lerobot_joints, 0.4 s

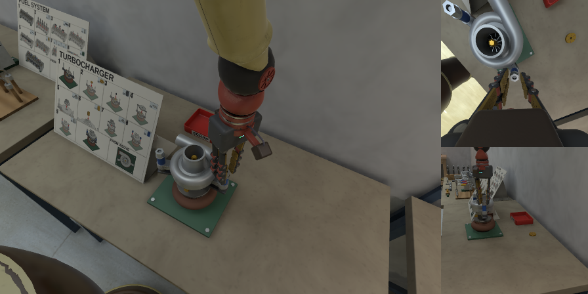R joints 42 19 39 95 0 28 -79, 415 -347 215, 0 0 -100, 60 -80 0, 28. Torso joints 410. Base. Camera 115 -308 672, 63 -4 -78, 5 -99 9
{"j1.pos": 42.0, "j2.pos": 18.6, "j3.pos": 38.6, "j4.pos": 94.7, "j5.pos": -0.3, "j6.pos": 27.8, "j7.pos": -79.0, "grip.pos": 21, "t1.pos": 410.5, "forward.pos": 0.0, "left.pos": 0.0, "turn_left.pos": 0.0}

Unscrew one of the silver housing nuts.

{"j1.pos": 42.3, "j2.pos": 18.6, "j3.pos": 38.6, "j4.pos": 94.5, "j5.pos": 0.9, "j6.pos": 28.3, "j7.pos": -30.7, "grip.pos": 21, "t1.pos": 410.5, "forward.pos": 0.2, "left.pos": -0.2, "turn_left.pos": 0.0}
